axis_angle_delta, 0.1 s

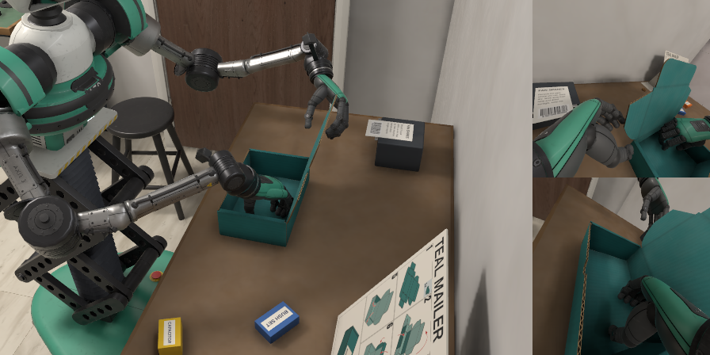R 545 -47 17, 0 1 -100, 46 89 1, 50, tips 14 15 124, 21 80 125, 4 80 125, -12 79 122, -27 82 109. L 608 176 125, -18 -80 -57, -98 18 5, 40, tips 15 -20 124, 21 -74 125, 4 -74 126, -13 -75 122, -27 -77 109. Base. Camera 870 -901 861, -27 73 -63, 94 33 -2

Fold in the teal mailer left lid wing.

right position: 0.1 -0.3 -1.4; rotation: -0.78 0.62 -0.08 1.1; gripper: 5.2; thumb: -0.1 0.0 0.0; index: -0.1 0.2 0.0; middle: 0.0 0.3 0.2; ring: 0.0 0.0 0.0; little: 0.0 0.0 0.0
left position: 0.3 0.0 -0.2; rotation: 0.78 0.24 0.58 0.1; thumb: 0.0 0.0 0.0; index: 0.0 0.0 0.0; little: 0.0 0.0 0.0
base: 0.0 0.0 0.0
